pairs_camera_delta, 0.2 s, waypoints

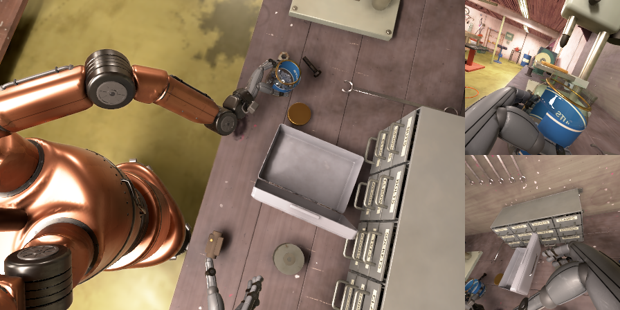R 3 200 605, 15 -79 60, 84 43 34, 81, tips 13 -10 103, 18 89 104, 3 90 105, -11 90 102. L 140 -211 980, 96 -7 28, 10 99 -8, 73, tips 12 5 104, 17 -81 106, 3 -80 106, -11 -81 102. Camera 1015, -1 -19 -98

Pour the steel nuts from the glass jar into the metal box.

R: position x=+0 y=+0 z=+0 | L: position x=+4 y=+18 z=-15 rotation rx=+5.0 ry=-4.5 rz=+5.9 grip=-15 thumb thumb_x=+2 thumb_y=-34 thumb_z=+1 index index_x=+0 index_y=+21 index_z=+1 middle middle_x=+1 middle_y=+9 middle_z=+0 ring ring_x=+1 ring_y=+6 ring_z=+1
